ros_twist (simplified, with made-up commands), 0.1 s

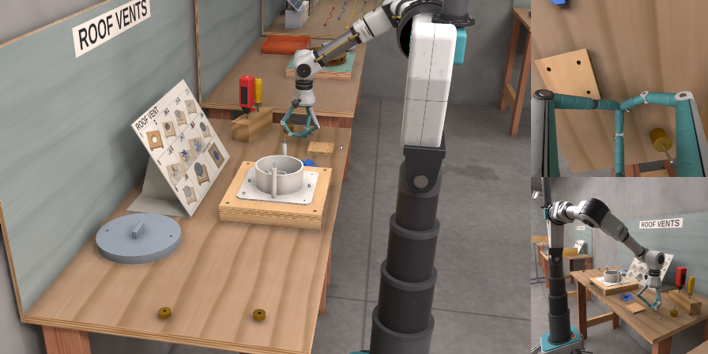R 392 -642 1, 0 1 -100, 77 -64 0, 2, tips 0 -8 167, 6 4 167, -6 3 167. Base. Camera 67 1377 850, 20 -88 -43, -97 -22 0

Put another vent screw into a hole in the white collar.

twist: {linear: {x: -0.061, y: 0.255, z: 0.048}, angular: {x: 0.25, y: 0.01, z: -0.74}}
gripper: {position: 0.000}
thumb: {thumb_x: 0.000, thumb_y: 0.000, thumb_z: 0.000}
index: {index_x: 0.000, index_y: 0.000, index_z: 0.000}
middle: {middle_x: 0.000, middle_y: 0.000, middle_z: 0.000}
cmd_vel: {linear: {x: 0.000, y: 0.000}, angular: {z: 0.00}}
